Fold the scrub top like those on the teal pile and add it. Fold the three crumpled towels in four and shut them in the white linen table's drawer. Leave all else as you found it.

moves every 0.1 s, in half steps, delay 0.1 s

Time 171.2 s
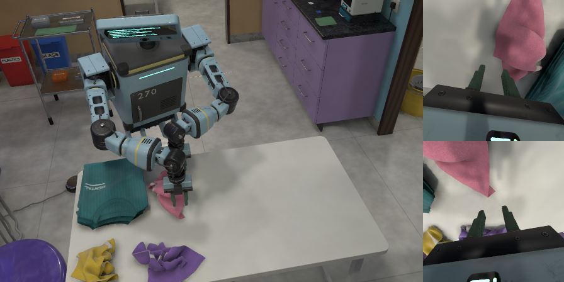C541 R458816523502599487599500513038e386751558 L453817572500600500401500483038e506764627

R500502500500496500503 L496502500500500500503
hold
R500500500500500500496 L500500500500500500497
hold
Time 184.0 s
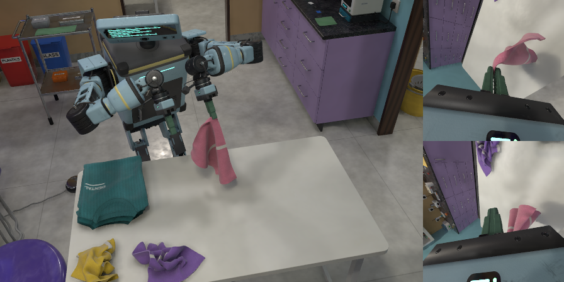C541 R456745551528582450458557570000e371727555 L495745572528582450459557571004e536715649

hold
hold
hold
hold
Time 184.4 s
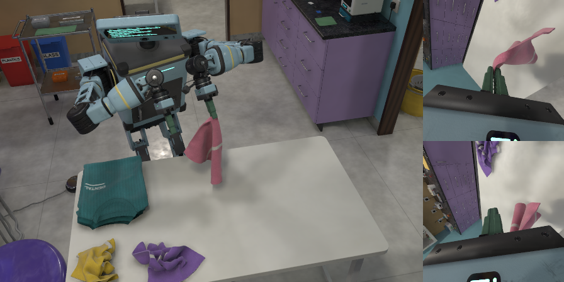C541 R456745550528582450460558571000e372727555 L495745572528582450460558571004e536715649

hold
hold
hold
hold
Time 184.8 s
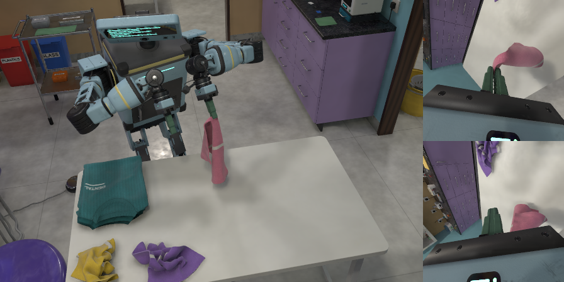C541 R456745551528582450459558571000e372727555 L495745572528582450460557571004e536715649

hold
hold
hold
hold
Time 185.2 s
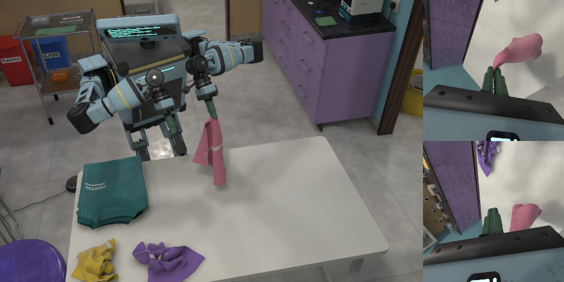C541 R456745550528582450459558571000e371727555 L495745572528582450460557571004e536715649

B499503498
B499507497
B499510496
B499513495
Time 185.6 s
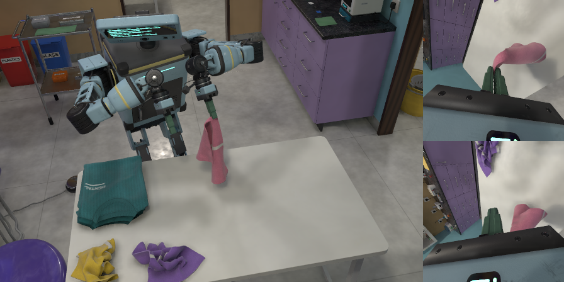C541 R456745551528582450460558571000e372727556 L495745572528582450460557571004e537715649

B499516493
B499519491
B498521490
B498524489
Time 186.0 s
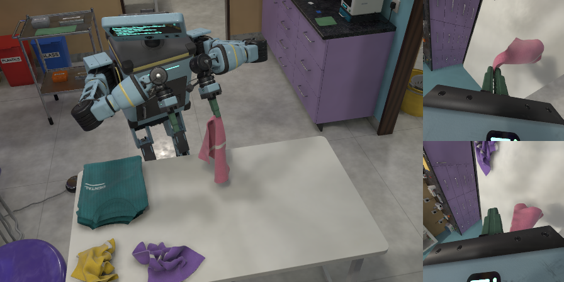C541 R459745554527582449461558572000e375727560 L499745574527582449461557572004e542715650

B497527489
B497529488
B497531486
B498533485
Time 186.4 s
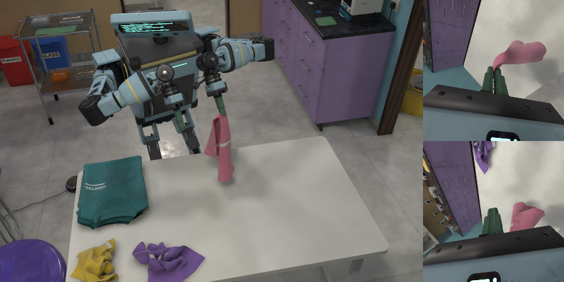C541 R464745559526582448464558573000e380727568 L505745578526582449464557573004e550715653

B498534485
B497536484
B497537483
R500500502 B497538483
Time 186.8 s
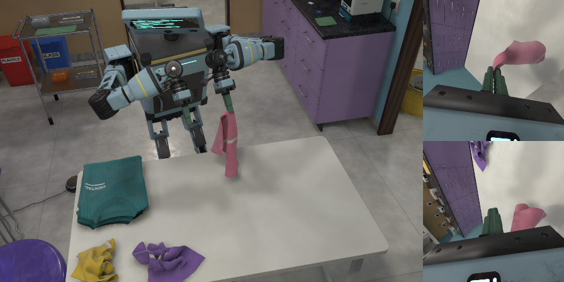C541 R470745564524582447467558574000e388727578 L511745581524582448467558575004e561715654

B497539483
B496540482
B496540482
B497540482
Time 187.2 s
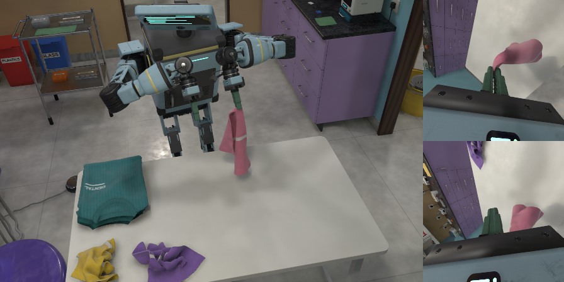C541 R479745571520582446471558576000e396727589 L521745586520582446471558577004e574715656

B497540483
L500500498 B497540483
B497539483
B497538483
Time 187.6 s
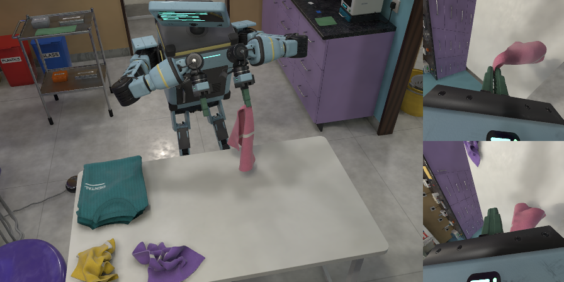C541 R487745576518582445474558577000e406727599 L529745590518582445475558578004e587715657

B497537484
B497535484
B497534485
B497532486
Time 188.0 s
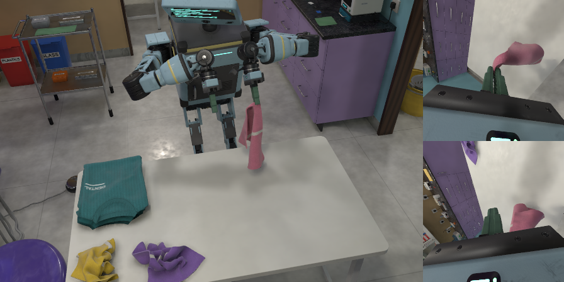C541 R496745582515582444479558579000e416727608 L540745593515582444479558579004e599715657

B497530487
B498527488
B498525488
B498523489
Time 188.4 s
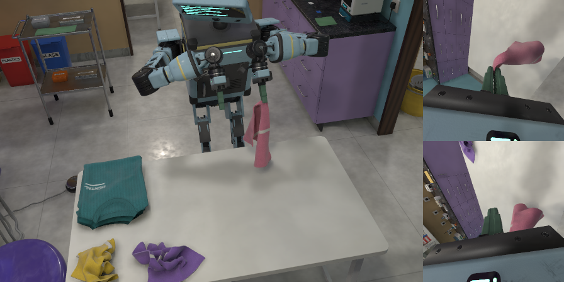C541 R503745586513582444482558579000e424727615 L546745595513582444482558580004e609715657

B498520491
B499517493
B499514494
B499512495
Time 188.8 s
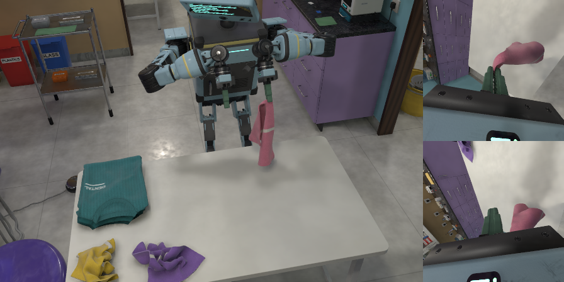C541 R508745589511582443484558580000e429727620 L552745597511582444484558580004e615715657

B499509496
B499505498
hold
hold
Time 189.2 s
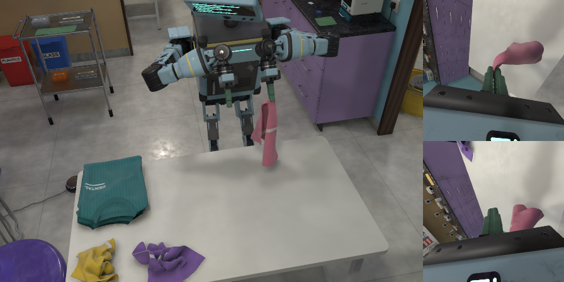C541 R511745590510582443485558580000e432727622 L555745597510582443485558580004e618715656

hold
hold
hold
hold
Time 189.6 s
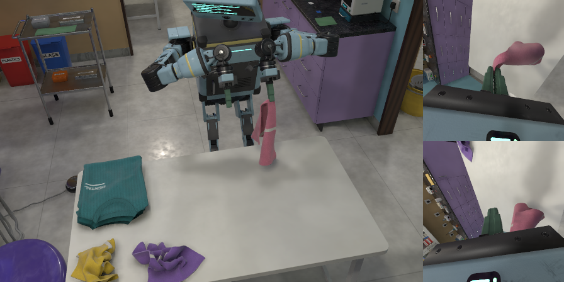C541 R510745590510582443485558580000e432727622 L554745597510582443485558580004e618715656

hold
hold
hold
hold
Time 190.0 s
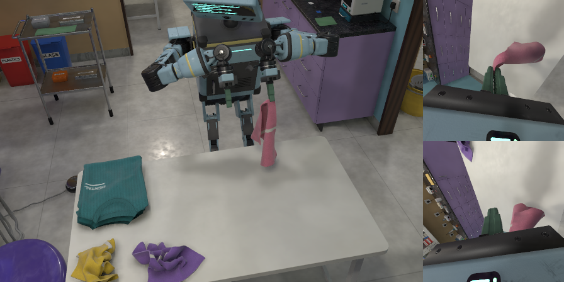C541 R510745590510582443485558580000e432727622 L554745597510582443485558580004e618715656

hold
hold
hold
hold
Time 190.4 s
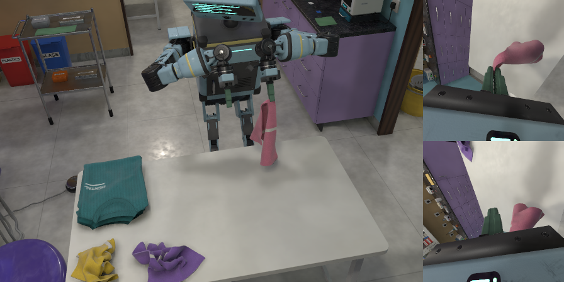C541 R510745590510582443485558580000e432727622 L554745597510582443485558580004e618715656

hold
hold
hold
hold
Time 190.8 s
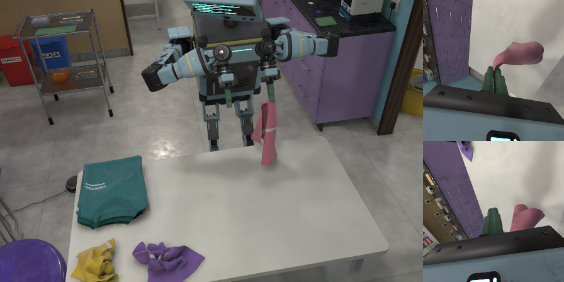C541 R510745590510582443485558580000e432727622 L554745597510582443485558580004e618715656

hold
hold
hold
hold
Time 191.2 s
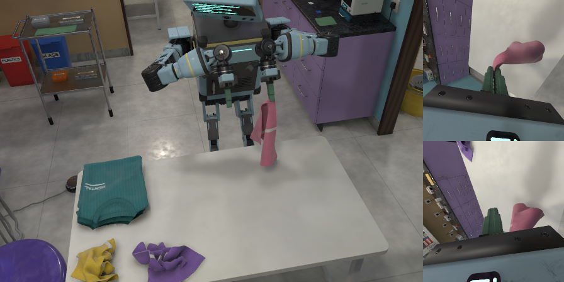C541 R510745590510582443485558580000e432727622 L554745597510582443485558580004e618715656

hold
hold
hold
hold
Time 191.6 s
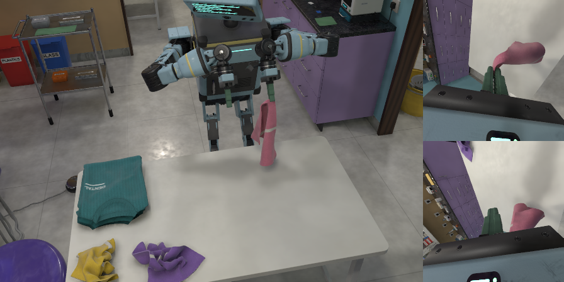C541 R510745590510582443485558580000e432727622 L554745597510582443485558580004e618715656

hold
hold
hold
hold
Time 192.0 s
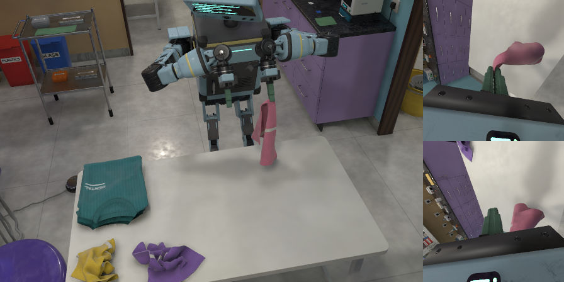C541 R510745590510582443485558580000e432727622 L554745597510582443485558580004e618715656

hold
hold
hold
hold
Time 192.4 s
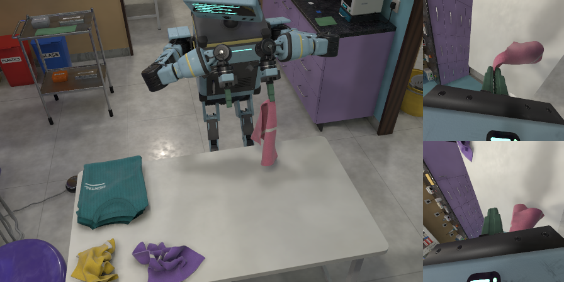C541 R510745590510582443485558580000e432727622 L554745597510582443485558580004e618715656

hold
hold
hold
hold
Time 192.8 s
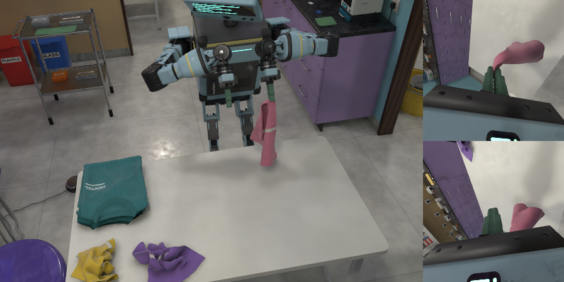C541 R510745590510582443485558580000e432727622 L554745597510582443485558580004e618715656

hold
hold
hold
hold
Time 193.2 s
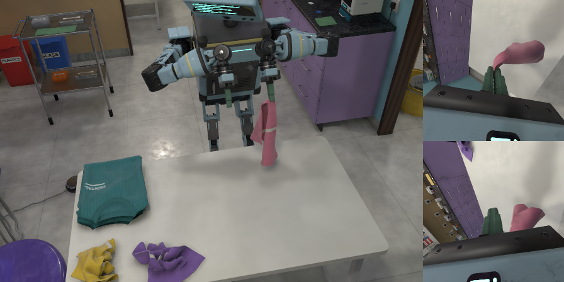C541 R510745590510582443485558580000e432727622 L554745597510582443485558580004e618715656

hold
hold
hold
hold
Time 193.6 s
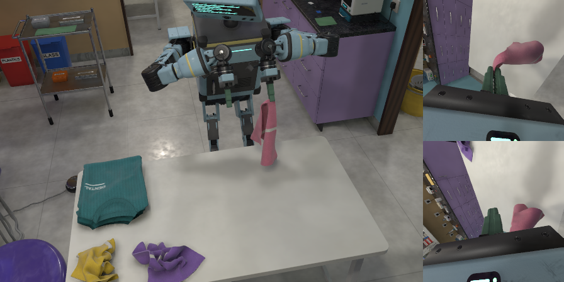C541 R510745590510582443485558580000e432727622 L554745597510582443485558580004e618715656

hold
hold
hold
hold
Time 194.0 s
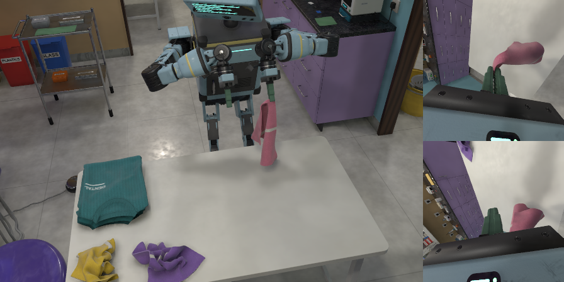C541 R510745590510582443485558580000e432727622 L554745597510582443485558580004e618715656

hold
hold
hold
hold
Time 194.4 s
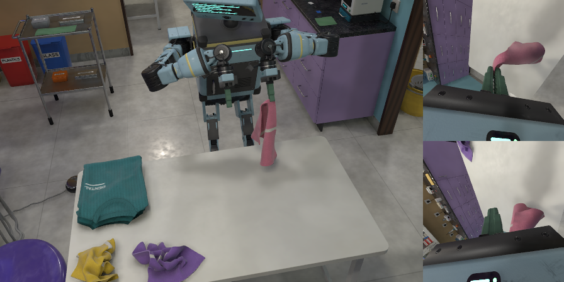C541 R510745590510582443485558580000e432727622 L554745597510582443485558580004e618715656

hold
hold
R496502500500494504500 L502500500500502498500
R494506498497486508514 L502500500502506496500
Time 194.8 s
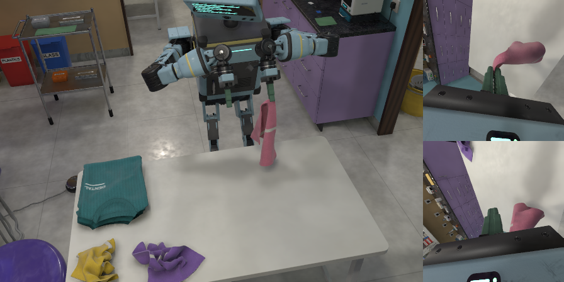C541 R510745590510582443485558580000e432727622 L554745597510582443486558580004e618715656

R490508497495476512508 L504500500504510496500
R486510497495470516507 L506500500504512494500
R486510495495468518500 L508500501504512494500
R486512495495468518503 L506500500504512494500
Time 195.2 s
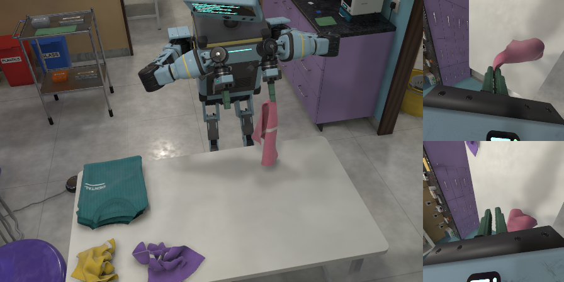C541 R508747589513581442465558573010e428728623 L555745598509583445494556583004e619715657

R486512495495468518500 L506500500504512494500
R486512497495468518504 L506500500504512494500
R486510497495468518500 L508500501504512494500
R486512497495468518504 L508500501505512492500
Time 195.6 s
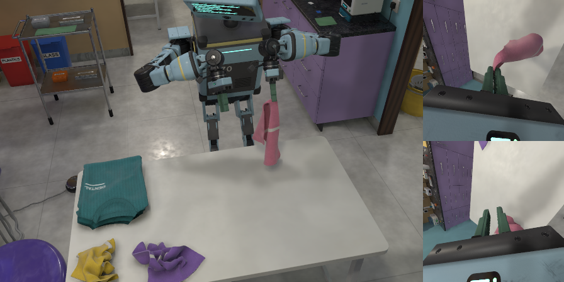C541 R505749588516580442441555559017e423730624 L557745598508584447503553585004e620716658

R486512495495468518500e473498512 L506500500507512493500
R486512495495468518503 L506500500506512495500
R484510495495468518500 L506498500504512494500
R486514497497468518504 L508500501504512494500
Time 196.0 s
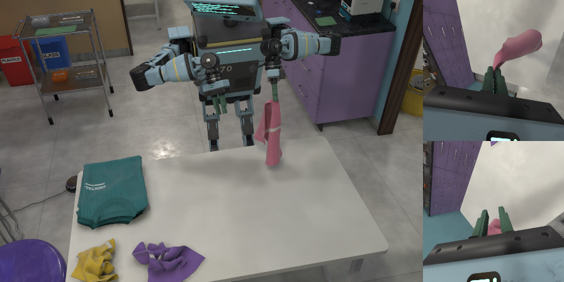C541 R502752587520579442422548540024e418730627 L558745598507586450513549586004e621715658

R486510497495468516500 L508500501505512492500
R486510497495468516504 L508500501505512492500
R484512497495468518500 L506500500504512494500
R486512497495468518503 L506500500504512494500
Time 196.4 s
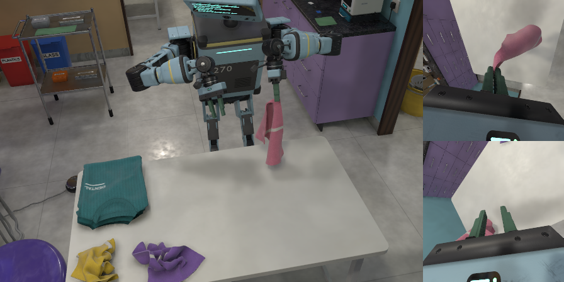C541 R499754586523580444410539518032e413731629 L560745598507588452523545586004e622715659

R486512497495468518500 L508500501504512494500
R486512497495468518504 L508500501506512495500
R486512495495468518500 L508498501506512495500
R486512495495468518504 L508500501505512492500
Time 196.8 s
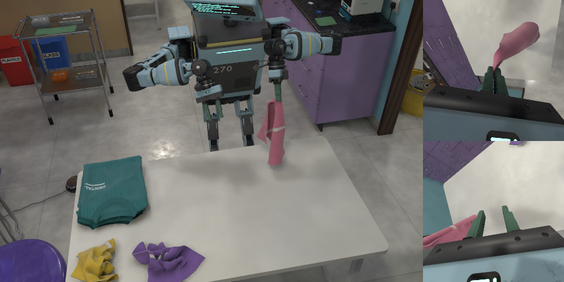C541 R496757586526580447404527494039e409732631 L561745598507589455532541586004e622715659

R484510497495468518500e481496513 L508500501505512492500
R486512499495468516500 L506500502505512492500
R492512497493468511500 L506498502504514494500
R498518500491466507503 L506500500506516495500
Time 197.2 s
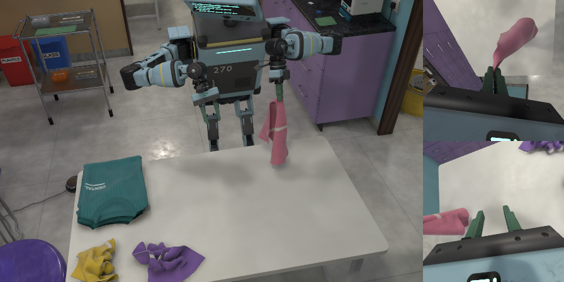C541 R493759585529581449406514469043e406732633 L563745598507590457542536583004e623715659

R508522503490466501500 L506500498506518495500
R518524503491466493500 L504500498507520493500
R522526506491466491500 L504500498509522493500
R520526506489466491503 L504500500509524493500
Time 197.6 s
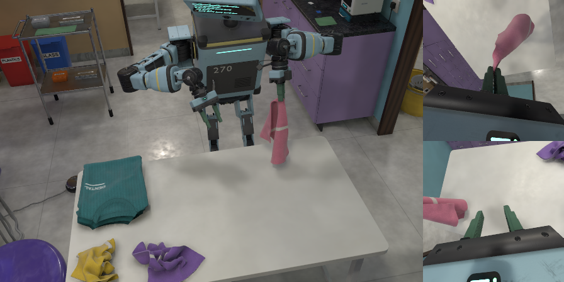C541 R496764585542577453417512446046e401737636 L564745598506592461555530578004e623715660

R521526508489466489500 L506502500506524495500
R521526508489466489500 L506502500506522495500
R521528508489466489500 L506500498509522493500
R519528508491466491500 L504498498509522493500
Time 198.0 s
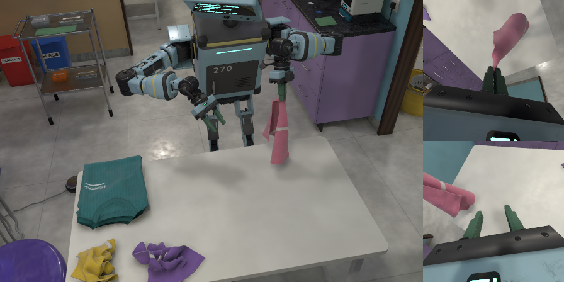C541 R500769587559570460434512426049e398743639 L565745598504594466568523569004e623716660

R519528508491466491500e493516507 L504500498509522493500
R519526508489466491504 L506500500506522495500
R519526510489464489500 L506500500506522495500e500494502
R519526512491464489503 L506500498509522493500
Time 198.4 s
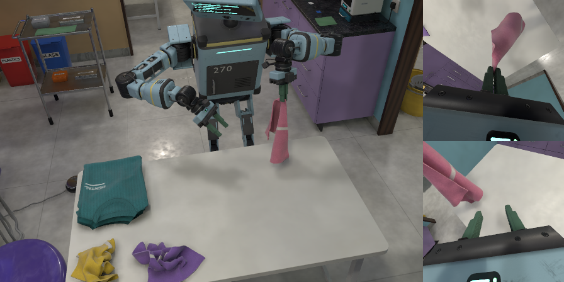C541 R504775588571564470453510412051e396747641 L566745598503595470579516560004e622716659

R519526510489466491500 L506500498509524493500
R517526507489466491500 L506500500506524495500
R517528509489466491500 L506500500506522495500
R517526511489466491500 L506500500509520493500
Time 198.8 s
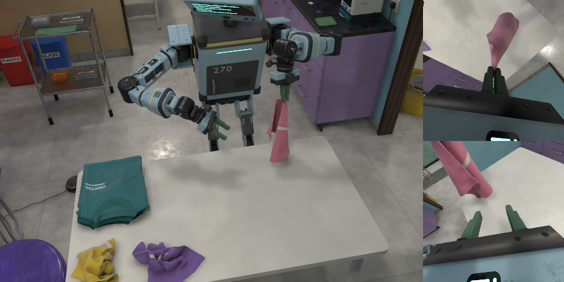C541 R508781591582555487481506402054e398753640 L568745598503597475589509544004e622715659

R515522509491472491500 L504500498506518495500
R509516507495480494505 L502500498504514496500
R506508504496490498500 L502500500
R502502502498496500500
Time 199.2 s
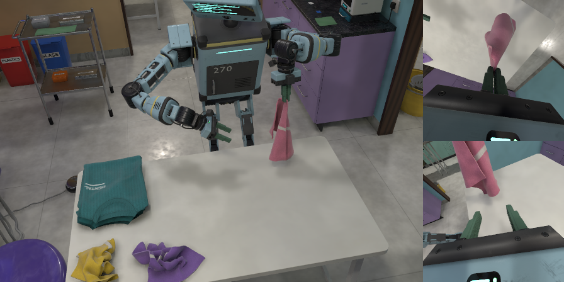C541 R511785593586550499498501400056e401760640 L569745598503598479594504535004e621715658

R500500500500500500497
hold
R500500500500500500500
hold
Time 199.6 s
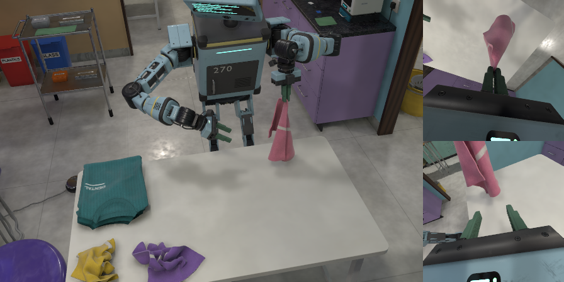C541 R511785593587550500500500400056e402761640 L569745598503598479594504534004e621715658

hold
hold
hold
hold
